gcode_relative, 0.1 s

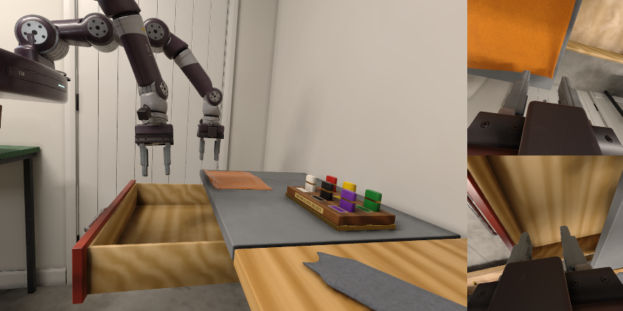R 407 -22 848, 8 -27 -96, 100 -1 9, 46. L 581 216 859, 0 0 -100, -100 -3 0, 46. Base. Camera 444 -667 978, 25 96 -12, 97 -25 7

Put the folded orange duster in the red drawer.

T1 G91 G1 X24.3 Y2.5 Z2.4 A2.1 B0.5 C0.2 S45.8
